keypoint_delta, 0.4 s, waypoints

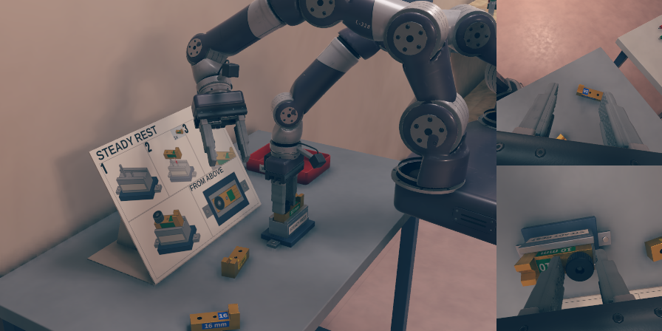R 79 668 1299, -1 100 0, -51 0 -86, 40. L -37 462 1091, 20 70 -69, -96 1 -27, 52. Base. Camera 756, 0 40 91, 100 0 0

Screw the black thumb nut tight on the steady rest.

R500500499447500506553501497 L500500500 B500500500
